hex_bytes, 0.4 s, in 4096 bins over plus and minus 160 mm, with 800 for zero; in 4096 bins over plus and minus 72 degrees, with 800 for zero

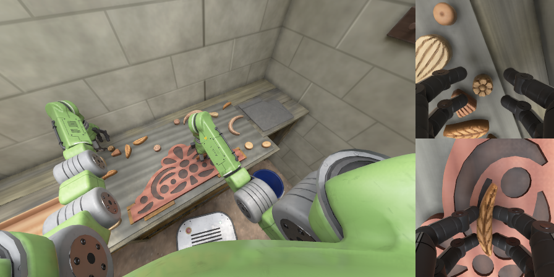R -24 645 334, 0 100 0, 35 0 -93, 11, tips 19 -12 146, 18 15 146, -18 14 146, -18 -14 146. L -574 649 399, 0 100 0, -13 0 99, 41, tips 18 29 147, 18 -28 146, -18 -28 146, -18 28 146. Base. Camera 718, 0 83 56, 100 0 0

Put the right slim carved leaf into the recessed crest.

80780781C7FF8027E3FFF8008008008008008008008008008008008007FC7F3825800800800AC8800800800800800800800800800800800800800800800
